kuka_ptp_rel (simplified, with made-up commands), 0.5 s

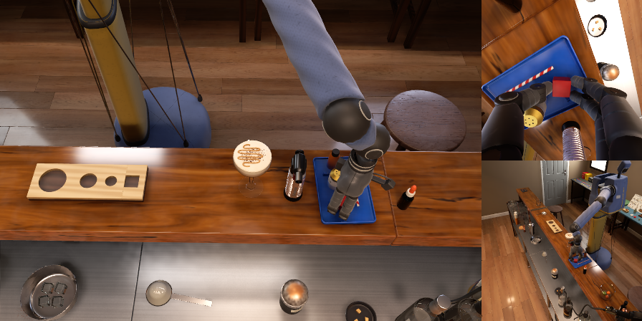R joints 110 51 121 40 65 43 -58, 550 -1113 303, 0 0 -100, -64 -77 0, 30, tips 0 -27 177, 15 25 178, -15 26 178. Torso joints 895. Base. Camera 204 -1598 1308, 9 54 -84, 99 -15 0

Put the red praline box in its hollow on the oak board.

PTP_REL {A1 7.63, A2 -5.45, A3 -11.21, A4 9.33, A5 1.36, A6 -6.84, A7 -1.83}
GRIP(15.4)
